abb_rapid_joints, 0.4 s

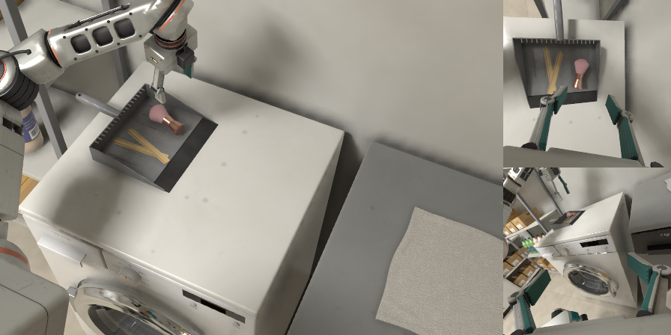R joints 48 45 -21 143 -114 67 -15, 471 -61 916, 22 93 -31, 92 -30 -24, 144. L joints -15 119 55 75 -136 134 75, 606 640 1028, 4 25 -97, 86 48 16, 80. Torso joints 125. Camera 413 -298 1952, 24 56 -79, 94 -35 3
T_ROB_R: MoveAbsJ [48.0,44.5,-20.6,143.4,-114.3,66.7,-15.2], vmax, fine, tool0;
T_ROB_R: g_MoveTo 143.9;
T_ROB_L: MoveAbsJ [-14.6,118.9,55.0,74.7,-136.4,134.2,74.8], vmax, fine, tool0;
T_ROB_L: g_MoveTo 80.0;
Set_torso [125.1];

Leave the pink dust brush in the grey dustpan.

T_ROB_R: MoveAbsJ [48.1,44.6,-20.6,143.5,-114.4,66.8,-15.1], vmax, fine, tool0;
T_ROB_R: g_MoveTo 144.0;
T_ROB_L: MoveAbsJ [-12.7,119.0,55.6,74.7,-136.1,133.9,75.1], vmax, fine, tool0;
